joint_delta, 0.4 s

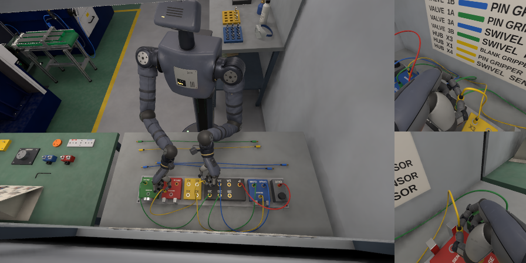R joints 35 3 -54 82 -18 -74 118, 639 24 100, 51 42 -75, 66 -75 3, 2, tips 17 34 106, 20 57 109, 6 45 63, -10 44 56, -22 42 50. L joints 13 12 -17 123 -19 -92 91, 553 221 196, 59 -26 -77, -41 -91 -1, 2, tips 17 -34 106, 19 -57 108, 6 -45 63, -10 -43 55, -22 -42 50. Torso joints 806. Base. Camera 730 314 1053, -44 -22 -87, -31 95 -8

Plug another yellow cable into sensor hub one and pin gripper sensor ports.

R496465488438471529529498t502510495i501490494m500500500r500499500l500500500 L500500499500499499500498t502492496i501509494m500500500r500500500l500500501 B500500500
